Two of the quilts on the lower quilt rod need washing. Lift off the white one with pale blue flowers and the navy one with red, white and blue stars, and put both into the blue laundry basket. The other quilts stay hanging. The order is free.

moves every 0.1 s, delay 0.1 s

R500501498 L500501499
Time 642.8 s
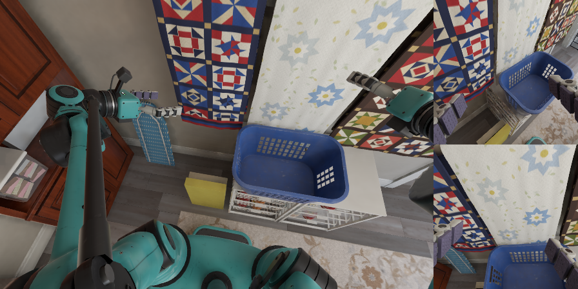C560 R591585338499549587589540479116e515558208 L464616353568553550569475432116e471548236 E510560

E492491
E475470
E457449
E452442
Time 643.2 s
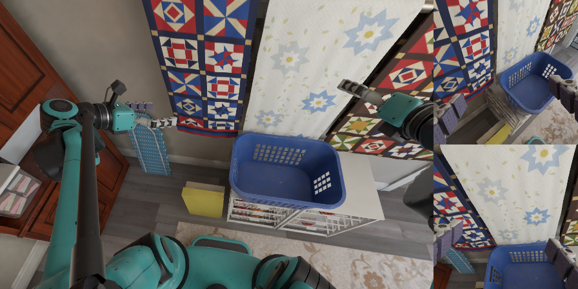C556 R585587341494549587590540484116e517560207 L457617350565553554573475436116e471550233 E507556

E464457
hold
hold
hold
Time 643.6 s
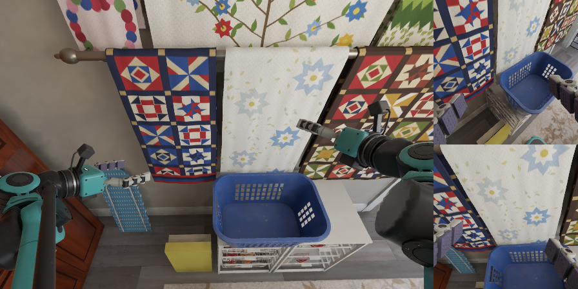C546 R568590350481549585592540498116e520563207 L440621339557553563582475448116e471553226 E498546

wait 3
R500500499 L500500498
R500496499e500495500 L500496498e502496498
R500488499e500487500 L500488498e502488498
R501479498e500479500 L501479499e501480498
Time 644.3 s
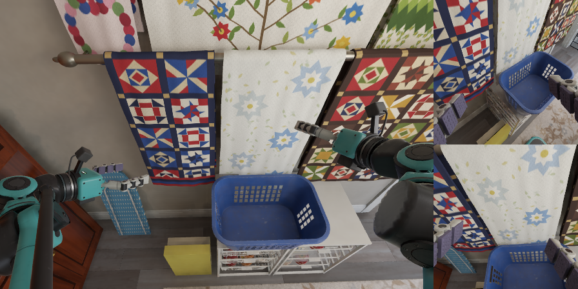C546 R567590350481549585592540498116e520563207 L440620339556553563582475448116e471553225 E498546

R501474498e500474500 L501474499e501475498
R501475498e500473500 L501475498e501473499
R500482499e500479500 L500482498e501479500
hold
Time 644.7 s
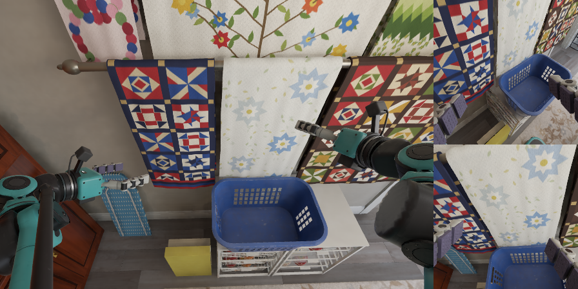C546 R567590350481549585592540498116e520564207 L440620339556553563582475448116e471554225 E498546

hold
L500499499
hold
hold
R501500498
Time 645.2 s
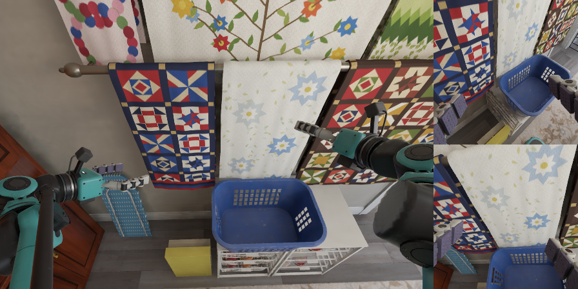C546 R567590350481549585592540498116e521563207 L440621339556553563582475448116e471553225 E498546

hold
R500499501 L501498502500499501500
R499498507500500499500 L501494508500498502500
R499495517499499497500 L502486520500496503500
R499491528498499494500 L504476534500494505500
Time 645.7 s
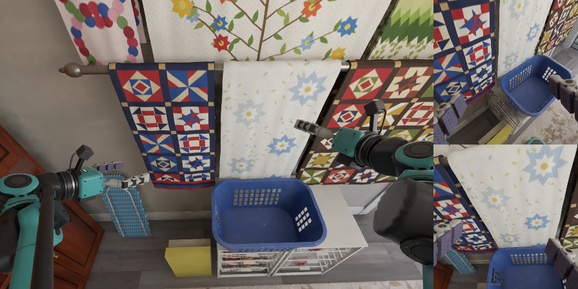C546 R567590352481549585592540498116e521563207 L440619340555554564583476449116e471553225 E498546

R498487539496498492500 L505467546499491507500
R497485547496498491500 L506462554499489509500
R496483552496498491500 L506459557499489510500
R496482554496498490500 L506458558500488510500
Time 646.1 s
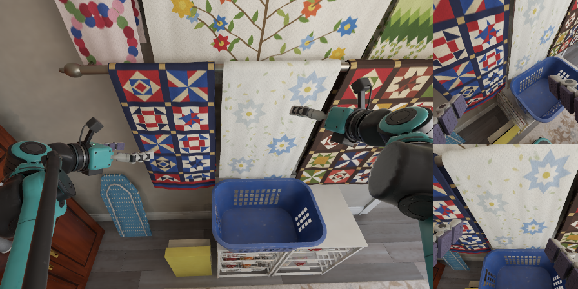C546 R566586364484554583595532498116e530558213 L441610355545559567589482457116e468553223 E498546

R495482554496497490500 L506457558501488510500
R495481554496497490500 L505457558501488510500
R495481554496497490500 L506456558501488509500
R496481555496498490500 L506456558501488509500
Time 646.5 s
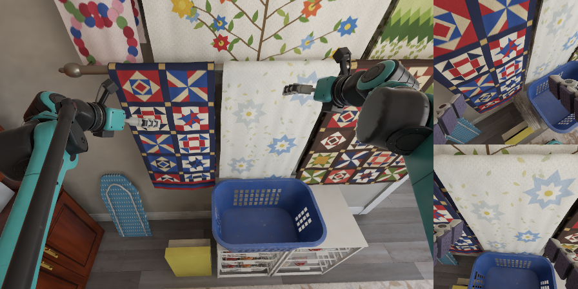C546 R565580381487560579598521500116e540553227 L442596373529564571595492469116e462552227 E498546

R496482555496498490500 L506456559500488509500
R495482554496498490500 L506457559500488510500
R495483552496498490500 L506457558500489510500
R495483549497498491500 L506458557501489510500
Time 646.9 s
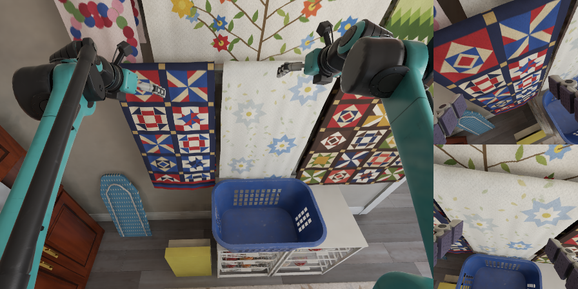C546 R563573401493566575600508502116e547551250 L444581395511568572598503483116e456551243 E498546

R496486542498498492500 L505463549501490508500
R497489532499498494500 L504471538501492507500
R498493520499499496500 L502481524
L501489511
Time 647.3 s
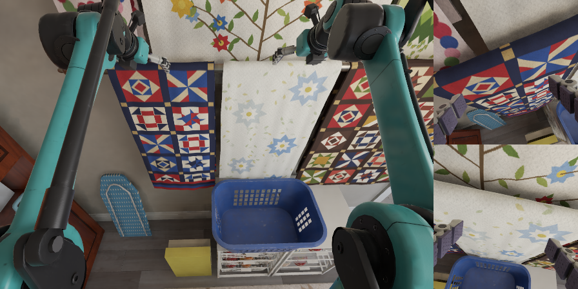C546 R562570412497568573600501503116e548553261 L445572407500569572599510491116e455552255 E498546

L500495503501498501500
hold
hold
L500501499501500500500
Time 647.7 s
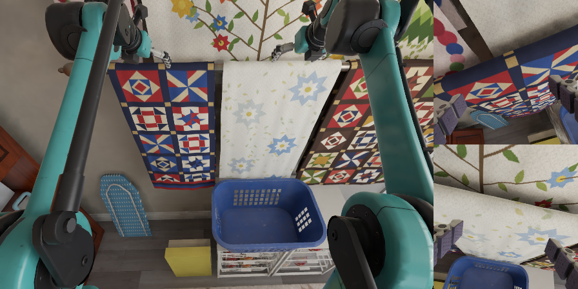C546 R562569414497568573600500504116e549553265 L445569410497568573599511493116e455553260 E498546

hold
hold
R500500498
hold
